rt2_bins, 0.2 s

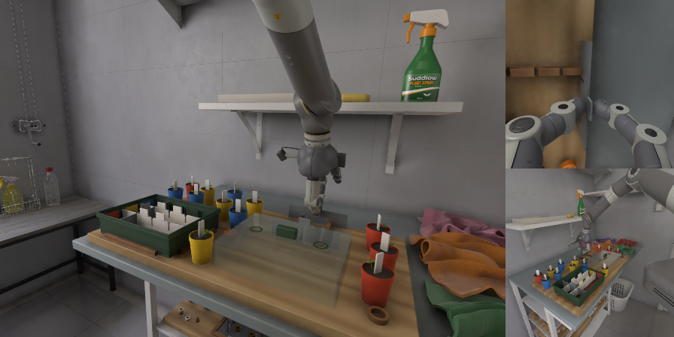R 759 243 74, 23 18 -96, 75 59 30, 7, tips 0 -17 175, 30 124 157, 0 13 178, -30 124 157. Base. Camera 326 -269 294, 42 89 -19, 91 -42 3

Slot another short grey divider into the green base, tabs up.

0 128 128 128 128 128 128 255 128 130 128 128 128 128 128 125 128 128 128 128 128 128 128
